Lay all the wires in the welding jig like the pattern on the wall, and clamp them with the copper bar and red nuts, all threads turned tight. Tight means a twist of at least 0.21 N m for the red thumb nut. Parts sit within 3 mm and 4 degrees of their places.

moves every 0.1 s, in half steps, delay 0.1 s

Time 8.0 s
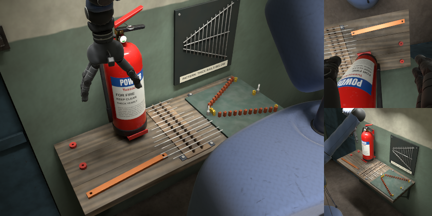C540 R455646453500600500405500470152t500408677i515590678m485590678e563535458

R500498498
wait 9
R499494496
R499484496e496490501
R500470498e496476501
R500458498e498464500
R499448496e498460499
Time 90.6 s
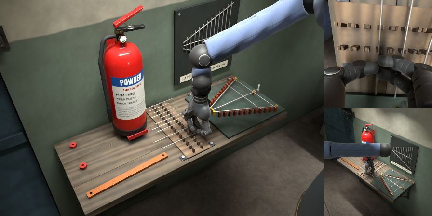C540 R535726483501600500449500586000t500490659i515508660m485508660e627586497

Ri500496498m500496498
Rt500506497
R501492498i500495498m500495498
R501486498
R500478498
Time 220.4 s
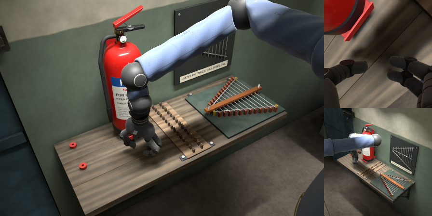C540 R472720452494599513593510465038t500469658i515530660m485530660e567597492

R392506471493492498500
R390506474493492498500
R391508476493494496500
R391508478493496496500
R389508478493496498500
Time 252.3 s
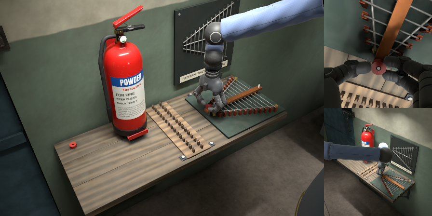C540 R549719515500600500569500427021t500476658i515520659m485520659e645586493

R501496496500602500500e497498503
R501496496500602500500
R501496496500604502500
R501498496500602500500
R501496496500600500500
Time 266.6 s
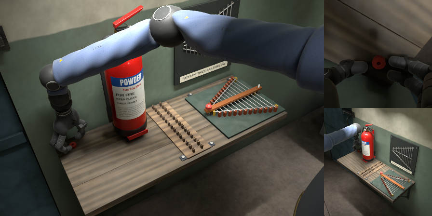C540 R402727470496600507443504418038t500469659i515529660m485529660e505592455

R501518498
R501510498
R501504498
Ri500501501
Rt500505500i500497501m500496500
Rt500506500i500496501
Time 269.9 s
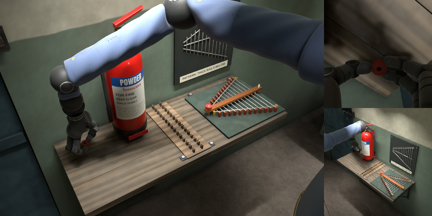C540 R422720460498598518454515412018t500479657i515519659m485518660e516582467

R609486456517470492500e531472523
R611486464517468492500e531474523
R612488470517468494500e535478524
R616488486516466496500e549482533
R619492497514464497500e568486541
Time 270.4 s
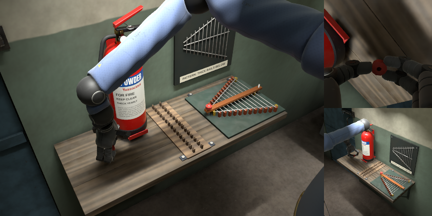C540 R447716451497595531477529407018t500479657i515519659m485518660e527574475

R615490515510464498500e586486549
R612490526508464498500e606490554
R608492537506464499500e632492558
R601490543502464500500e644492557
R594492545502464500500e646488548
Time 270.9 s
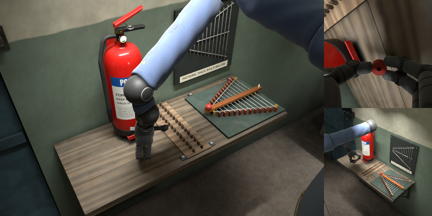C540 R479714456485592537511539409018t500479657i515519659m485518660e551570488

R585490545500466500500e657492541
R579490544500470498500
R575492545498470499500
R571492546498470499500
R572492548498470499500
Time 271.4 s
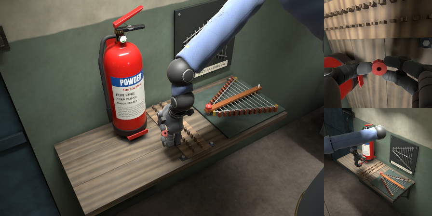C540 R500713468475592531537539416018t500479657i515519659m485518660e591569497

R572490548498470499500
R574492550498470499500t500511496i500489495m500488494
R575492551497468497500
R575492553495468497500
R580492558495466495500
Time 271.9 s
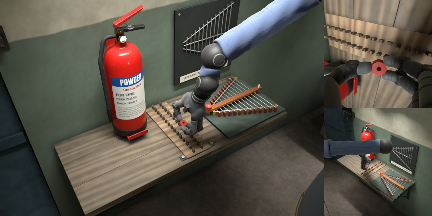C540 R519711481470593521560535428018t500478658i515519659m485518660e635577495

R586490565497462495500
R591488568496460493500e607526457
R594490569496460493500
R595490573498460490500
R594488571498460490500
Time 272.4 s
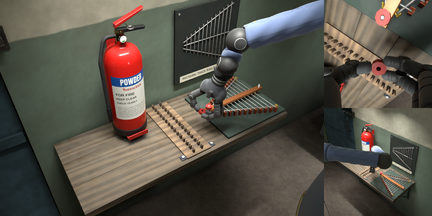C540 R538710495470595508580530447018t500478658i515519659m485518659e666585484

R589490567498462490500e533506482
R589492567499462488500e523508486
R587492569499462488500
R587490567499460488500
R589492567501462487500
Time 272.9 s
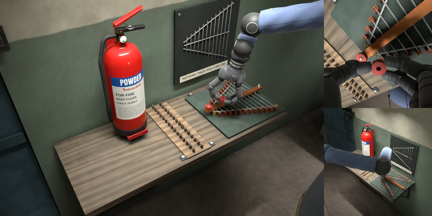C540 R565708516478597495596521482018t500478658i515519659m485518659e677587478

R589494567503462487500e493494504
R589496567503464489500e491496506
R589496567503466489500e484494512
R589500567503468489500e483492513
R587500567503470489500e483492508
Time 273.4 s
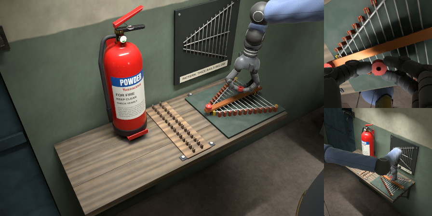C540 R589707534489599490598512514018t500478658i515519659m485518659e678585478

R590506562503474489500e482494511
R587510561504476491500e482496511
R578516555502482493500
R565522546503486495500
R540516527503490497500
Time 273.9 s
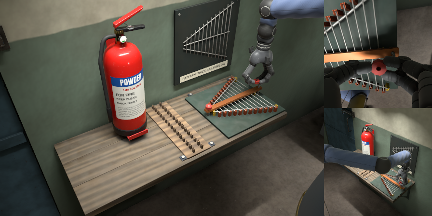C540 R612710550498599490593506536018t500478658i515519659m485518659e676584479

R517506510503496497500
hold
hold
hold
Rt500512494m500490495
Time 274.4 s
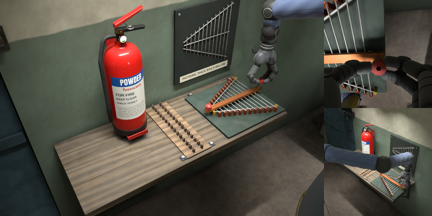C540 R617713554500600491592504540018t500478658i515519659m485518659e675583480

hold
R499498496
hold
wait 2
R498500499500500498500
R496504501501500496500
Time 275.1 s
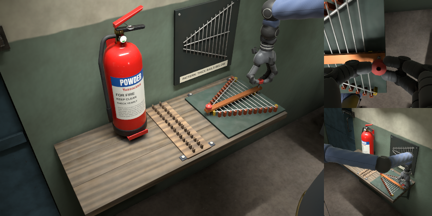C540 R617713554500600491592504540018t500478658i515519659m485518660e675583480

R496506501
R500504498e481492513
R501502496e483492513
R501504496
R500506498
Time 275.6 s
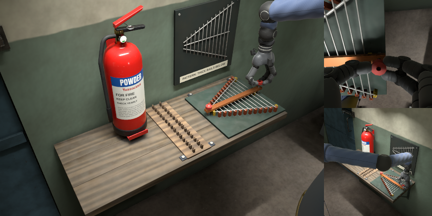C540 R616715554502600491592502540018t500478658i515519659m485518660e672582481

R501508498
R501506498
R501504498
R501502498
hold
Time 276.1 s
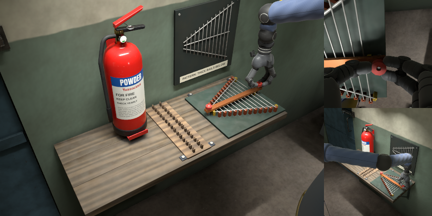C540 R616718555502600491592502540018t500478658i515519659m485518660e671582482

R499498496
hold
hold
hold
R502496500509500502500t500509496i500492496m500492496
R504494499517506504500t500503499i500497499m500497499
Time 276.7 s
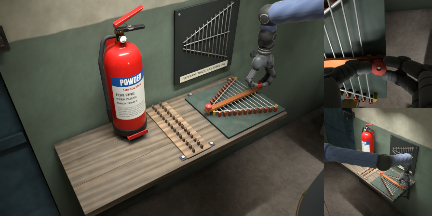C540 R616718555502600491592502540018t500478658i515519659m485518660e671582482

R506494499516540500500t500501500i500500501m500499500
R504494499506578500500t500501500i500500499m500499500
R502496500502598500500i500499499e496512501
R501498498500600500500i500499499m500499499
R501496498500600500500t500502499
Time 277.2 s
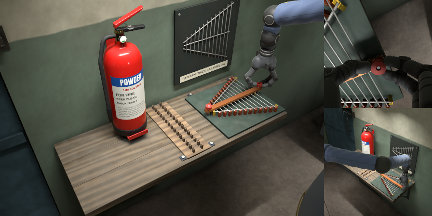C540 R617718555501600500600499496021t500476659i515520660m485519661e677583478

R501496498500602500500e491506504
R501496498500602500500t500503498i500498499m500498499
R501496498500600500500e494512501
R503496497500600500500t500504498
R503496497500600500500
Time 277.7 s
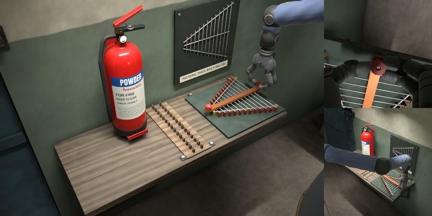C540 R617718555501600500558499419021t500476659i515520660m485519660e678585478

R501496496500600500500i500498499m500497499e494508501
R501496496500600500500t500505498
R501496496500600500500i500497499e494512501
R501496496500600500500
R501496496500602500500e498514499
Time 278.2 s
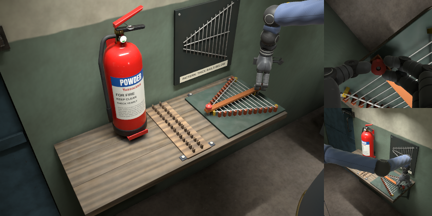C540 R617718555501600500472500404020t500476659i515519659m485519660e679588477

R501496496500600500500t500506498m500497499
R501496496500600500500e493514504
R499496496500600500500m500496498
R499496496500600500500t500506497i500497498e496514499
R499496496500600500500
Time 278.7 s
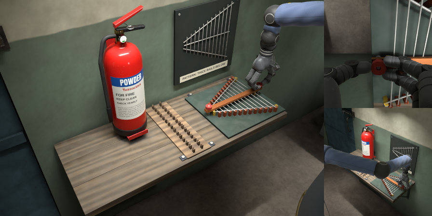C540 R617718555501600500411500454020t500477659i515519660m485519660e680591476

R499496496500602500500e496514499
R500496498502600500500t500507497
R500496498502600500500e494516501
R500496498500600500500i500496498
R500496498500600502500e494518501
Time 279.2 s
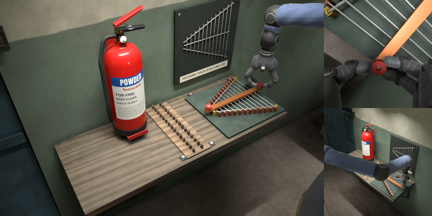C540 R617718555501600500409501542020t500477659i515520659m485519660e681596475

R500496498500600502500m500495498
R500496498500600500500e492516502
R500496500500600500500t500501498i500502499m500503498
R500496500500600500500t500500498i500504499m500505498e490520502
R500496500500592500500t500499498i500505500m500506499
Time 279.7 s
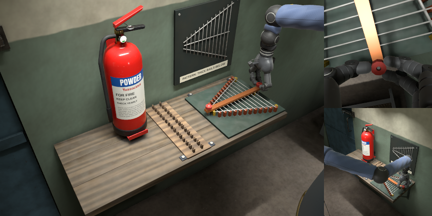C540 R617718555501600500477500597019t500477659i515520659m485519660e682601474

R500496498500558500500t500499499i500505501m500505501
hold
Rt500499499i500502501
Rt500499500m500501501
Rt500499500
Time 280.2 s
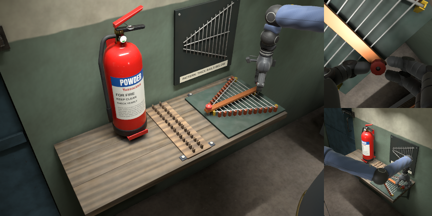C540 R617718555501600500529500596030t500474657i515526659m485525659e682603473

hold
R501496498t500499501
R501494498
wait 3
R501496498500498502500
R501494498500494502500e494486508
R501494496500478500500e491470513
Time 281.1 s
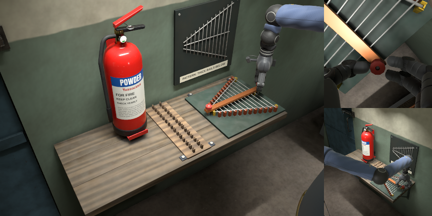C540 R617718555500600500528500596031t500472658i515526660m485526660e682603473

R501494496500462500500t500501500
R501496496500454500500
R500496498500452500500
R500496498500440500500e488490509
R501496498500420500500
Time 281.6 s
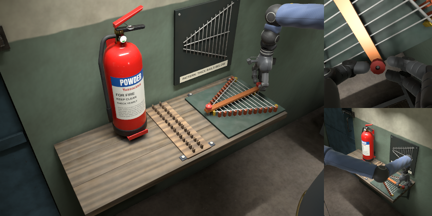C540 R617718555500600500497500600030t500473658i515526660m485526660e681598474

R503496495500406500500
R501496496502400500500e490480511
R499496496500398500500
R500496498500398500500e488484509
R500496498500398500500
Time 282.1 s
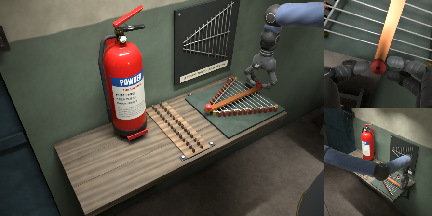C540 R617718555501600500424500566030t500473658i515526660m485526660e681594475

R501496498500398500500e488484509
R501496496500396500500
R501496498500398500500e489486507
R501496498500398500500
R500496498500398500500
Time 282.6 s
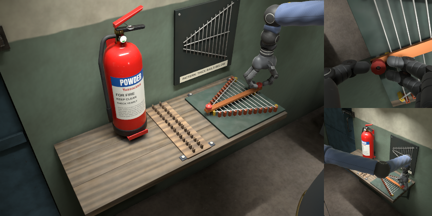C540 R617718555501600500402500479030t500473658i515526660m485526660e680590476

R501496496500398500500e489490507
R501496496502398500500
R501496498502398500500
R501496498500398500500e487486507
R500496498500398500500
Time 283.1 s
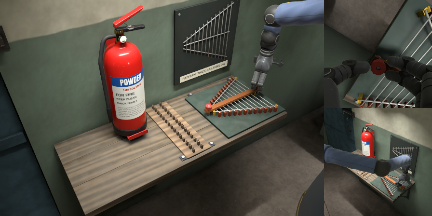C540 R617718555501600500458500409030t500473658i515526660m485526660e679586477

R500496498500398500500
R499496496500398500500e486492510
R501496496500398500500
R501496498500398500500
R501496498500398500500e487494507
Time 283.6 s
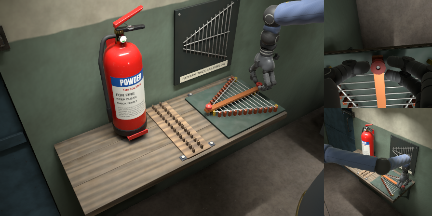C540 R617718555501600500547500412030t500473658i515526660m485526660e678584478

R501496498500398500500
R501496498500398500500
R501496496500398500500t500505500i500496500m500495500
R499496496500398502500t500500501e489496507
R501496496500408502500t500499500i500496500m500495500
